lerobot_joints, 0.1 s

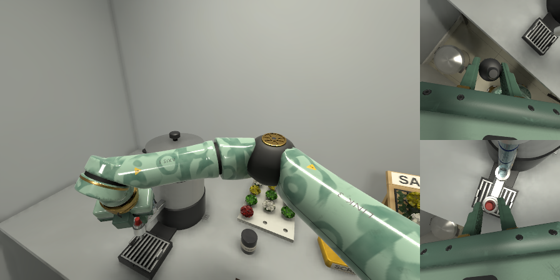R joints 114 2 -98 82 -135 101 -119, 583 41 904, 39 -6 -92, -17 -98 0, 28. L joints 92 67 -54 127 121 -114 79, 497 281 989, 42 -11 -90, -26 -97 0, 35. Torso joints 201. Base. Head -20 23. Camera 217 -31 1269, 86 -31 -39, -34 -94 0
{"right_j1.pos": 113.7, "right_j2.pos": 1.7, "right_j3.pos": -97.7, "right_j4.pos": 82.3, "right_j5.pos": -134.7, "right_j6.pos": 101.2, "right_j7.pos": -119.3, "right_grip.pos": 25, "left_j1.pos": 92.1, "left_j2.pos": 67.2, "left_j3.pos": -54.1, "left_j4.pos": 127.2, "left_j5.pos": 120.7, "left_j6.pos": -114.3, "left_j7.pos": 79.1, "left_grip.pos": 32, "t1.pos": 200.6, "forward.pos": 0.0, "left.pos": 0.0, "turn_left.pos": 0.0, "pan.pos": -20.0, "tilt.pos": 23.0}

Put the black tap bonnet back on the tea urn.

{"right_j1.pos": 114.2, "right_j2.pos": 1.8, "right_j3.pos": -97.6, "right_j4.pos": 82.5, "right_j5.pos": -134.5, "right_j6.pos": 101.5, "right_j7.pos": -119.5, "right_grip.pos": 25, "left_j1.pos": 92.4, "left_j2.pos": 66.5, "left_j3.pos": -54.4, "left_j4.pos": 127.2, "left_j5.pos": 120.5, "left_j6.pos": -114.6, "left_j7.pos": 79.8, "left_grip.pos": 22, "t1.pos": 200.7, "forward.pos": -0.1, "left.pos": 0.0, "turn_left.pos": 0.0, "pan.pos": -19.8, "tilt.pos": 23.0}
